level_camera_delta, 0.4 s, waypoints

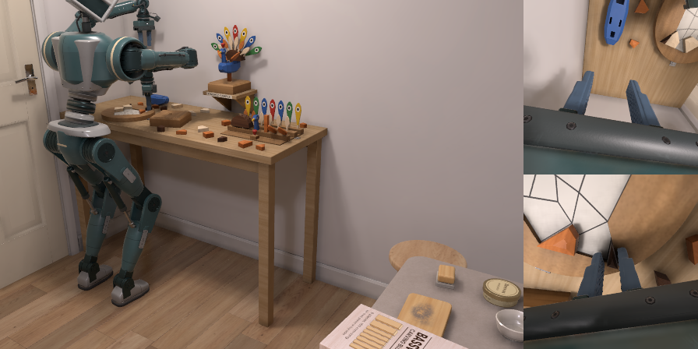R -570 608 2533, 0 100 0, -14 0 99, 20. L -618 324 2779, 0 100 -1, -56 -1 -83, 45. Base. Camera 643, 0 36 93, 100 0 0

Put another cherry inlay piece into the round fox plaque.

R500496500500499500499 L499500500 B499500499
